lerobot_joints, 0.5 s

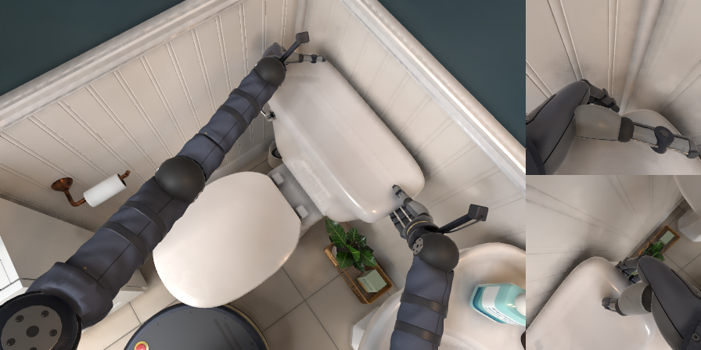R joints 67 -6 -55 35 54 -55 116, 737 112 351, 22 88 -42, 40 -48 -78, 51, tips 16 35 126, 20 108 123, 4 94 125, -13 85 122, -30 82 109. L joints 58 25 -2 28 -6 -48 86, 757 554 313, 58 -15 -80, -9 -99 12, 76, tips 89 25 88, 21 -67 125, 3 -65 126, -13 -64 122, -28 -64 109. Torso joints 566. Camera 351 103 1151, 18 27 -95, 83 -56 0
{"right_j1.pos": 66.6, "right_j2.pos": -6.3, "right_j3.pos": -55.3, "right_j4.pos": 35.4, "right_j5.pos": 54.5, "right_j6.pos": -54.9, "right_j7.pos": 116.2, "right_grip.pos": 53, "right_thumb_x.pos": 16.3, "right_thumb_y.pos": 35.1, "right_thumb_z.pos": 126.1, "right_index_x.pos": 19.7, "right_index_y.pos": 108.0, "right_index_z.pos": 122.9, "right_middle_x.pos": 3.5, "right_middle_y.pos": 94.3, "right_middle_z.pos": 125.0, "right_ring_x.pos": -13.2, "right_ring_y.pos": 85.5, "right_ring_z.pos": 122.5, "right_little_x.pos": -30.2, "right_little_y.pos": 82.2, "right_little_z.pos": 109.5, "left_j1.pos": 57.9, "left_j2.pos": 25.0, "left_j3.pos": -1.9, "left_j4.pos": 28.4, "left_j5.pos": -6.0, "left_j6.pos": -47.8, "left_j7.pos": 86.5, "left_grip.pos": 79, "left_thumb_x.pos": 89.0, "left_thumb_y.pos": 25.3, "left_thumb_z.pos": 88.1, "left_index_x.pos": 20.9, "left_index_y.pos": -66.9, "left_index_z.pos": 125.4, "left_middle_x.pos": 3.5, "left_middle_y.pos": -64.7, "left_middle_z.pos": 125.7, "left_ring_x.pos": -12.7, "left_ring_y.pos": -64.0, "left_ring_z.pos": 121.8, "left_little_x.pos": -27.8, "left_little_y.pos": -64.4, "left_little_z.pos": 108.9, "t1.pos": 566.3}

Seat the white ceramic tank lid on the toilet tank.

{"right_j1.pos": 67.1, "right_j2.pos": -6.2, "right_j3.pos": -55.7, "right_j4.pos": 36.0, "right_j5.pos": 54.0, "right_j6.pos": -56.2, "right_j7.pos": 117.0, "right_grip.pos": 66, "right_thumb_x.pos": 17.3, "right_thumb_y.pos": 17.1, "right_thumb_z.pos": 127.1, "right_index_x.pos": 23.6, "right_index_y.pos": 101.9, "right_index_z.pos": 125.9, "right_middle_x.pos": 4.5, "right_middle_y.pos": 92.3, "right_middle_z.pos": 126.0, "right_ring_x.pos": -12.2, "right_ring_y.pos": 85.5, "right_ring_z.pos": 122.5, "right_little_x.pos": -29.2, "right_little_y.pos": 82.2, "right_little_z.pos": 109.4, "left_j1.pos": 56.8, "left_j2.pos": 25.1, "left_j3.pos": -1.7, "left_j4.pos": 30.7, "left_j5.pos": -5.7, "left_j6.pos": -49.1, "left_j7.pos": 86.4, "left_grip.pos": 79, "left_thumb_x.pos": 88.8, "left_thumb_y.pos": 25.2, "left_thumb_z.pos": 87.7, "left_index_x.pos": 21.1, "left_index_y.pos": -67.2, "left_index_z.pos": 125.3, "left_middle_x.pos": 3.3, "left_middle_y.pos": -64.3, "left_middle_z.pos": 125.3, "left_ring_x.pos": -12.7, "left_ring_y.pos": -63.8, "left_ring_z.pos": 121.7, "left_little_x.pos": -27.8, "left_little_y.pos": -64.5, "left_little_z.pos": 108.9, "t1.pos": 566.7}
